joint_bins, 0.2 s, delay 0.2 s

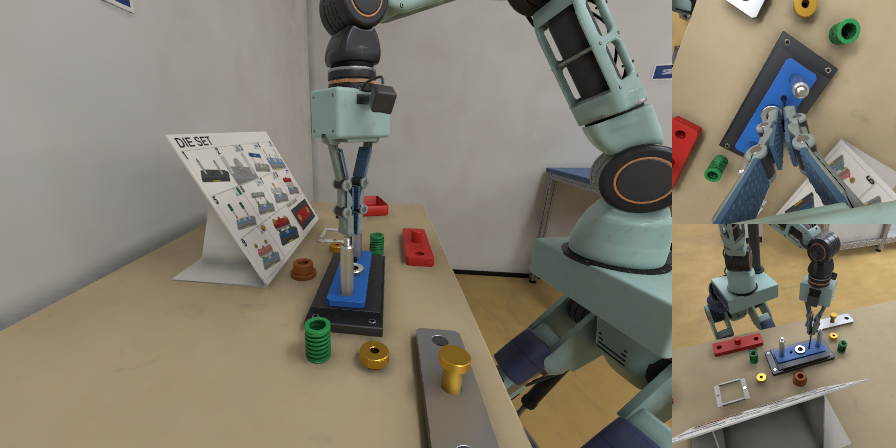R joints 35 26 52 94 -22 70 -102, 513 35 137, 1 0 -100, 83 55 1, 4. Torso joints 254. Base. Camera 565 467 272, -7 -95 -30, -100 7 -1

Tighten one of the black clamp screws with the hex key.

134 132 138 129 122 130 87 0 128 128 128 128
